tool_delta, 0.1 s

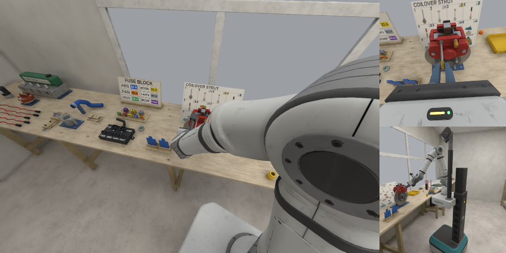R 22 497 425, 19 59 78, 97 0 -23, 11. Base. Head 31 48. Camera 765, 0 74 67, 100 0 0

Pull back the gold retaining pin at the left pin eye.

R499500500500500500490 B500500500
